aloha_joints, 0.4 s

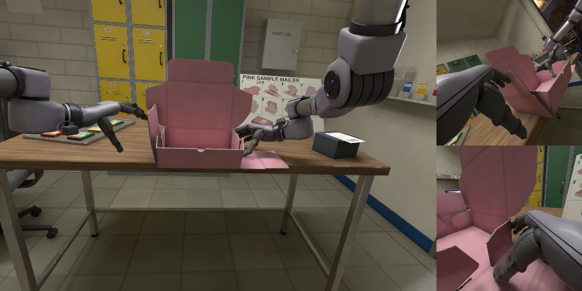R joints 13 11 62 84 -62 -48, 489 -147 830, -9 74 -67, 88 37 29, 87, tips 16 -3 123, 25 99 126, 5 100 125, -16 100 121, -39 97 106. L joints -24 25 106 109 -39 -88, 368 187 905, 44 -53 -72, -55 48 -69, 96, tips 15 10 124, 26 -104 125, 5 -104 125, -16 -105 122, -39 -101 104. Torso joints 585. Base. Camera -268 18 1097, 94 -12 -33, -10 -99 6
[-0.414, 0.442, 1.855, 1.902, -0.679, -1.529, 1.00, 0.015, 0.010, 0.124, 0.026, -0.104, 0.125, 0.005, -0.104, 0.125, -0.016, -0.105, 0.122, -0.039, -0.101, 0.104, 0.228, 0.191, 1.079, 1.469, -1.090, -0.844, 0.91, 0.016, -0.003, 0.123, 0.025, 0.099, 0.126, 0.005, 0.100, 0.125, -0.016, 0.100, 0.121, -0.039, 0.097, 0.106, 0.585, 0.000, 0.000, 0.000]

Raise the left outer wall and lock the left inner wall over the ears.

[-0.552, 0.212, 1.945, 1.885, -0.540, -1.704, 1.00, 0.015, 0.011, 0.124, 0.026, -0.106, 0.125, 0.005, -0.104, 0.125, -0.016, -0.105, 0.122, -0.040, -0.101, 0.104, 0.217, 0.193, 1.061, 1.496, -1.084, -0.895, 1.00, 0.003, -0.014, 0.119, 0.025, 0.097, 0.126, 0.005, 0.099, 0.126, -0.016, 0.100, 0.122, -0.039, 0.097, 0.106, 0.584, 0.000, 0.000, 0.000]
